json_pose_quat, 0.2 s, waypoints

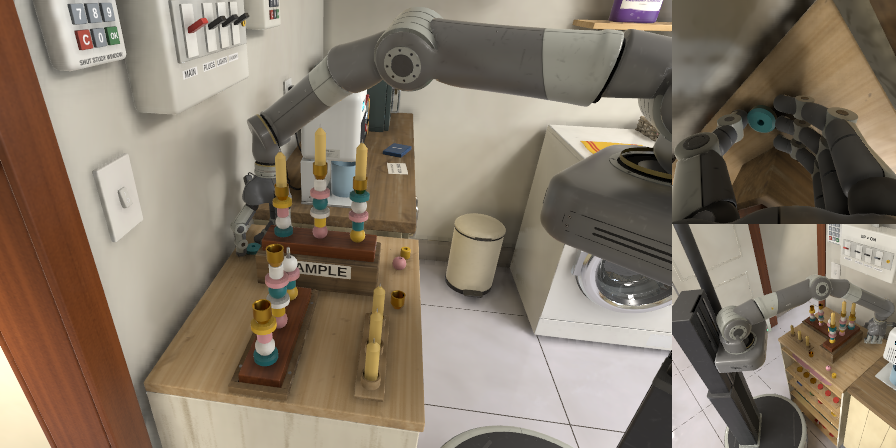R 734 264 14, -5 15 -99, -10 -98 -14, 37, tips 0 -62 178, 30 -4 167, 0 -2 170, -30 -3 167. Base. Camera -43 728 564, 65 -59 -48, -66 -75 2
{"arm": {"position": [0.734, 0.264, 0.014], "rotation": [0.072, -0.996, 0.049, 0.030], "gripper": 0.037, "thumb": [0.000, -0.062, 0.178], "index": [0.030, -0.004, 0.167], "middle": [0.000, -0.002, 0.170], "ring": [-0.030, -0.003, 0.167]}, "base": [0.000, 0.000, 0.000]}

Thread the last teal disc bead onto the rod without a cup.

{"arm": {"position": [0.734, 0.262, 0.012], "rotation": [0.068, -0.996, 0.049, 0.031], "gripper": 0.034, "thumb": [0.000, -0.060, 0.177], "ring": [-0.030, -0.004, 0.168]}}
